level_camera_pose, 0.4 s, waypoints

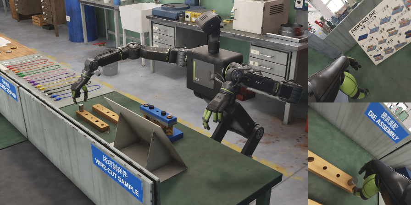R -452 841 1947, 1 100 -1, -79 0 -61, 26, tips 15 18 124, 15 76 125, 6 44 74, -10 40 66, -21 39 60. L 238 729 1407, 0 100 0, 77 0 63, 68, tips 15 -5 124, 24 -88 126, 6 -89 125, -10 -40 66, -21 -39 59. Base. Camera 939, -1 41 91, 100 3 0
R387710737501600499421500439026t500500500i500500500m500500500r500500500l500500500 L559682602500600500577500563068t500500500i500500500m500500500r500500500l500500500 B500500500

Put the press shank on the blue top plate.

R387717736501600499421500439026 Lt500501500i500499500
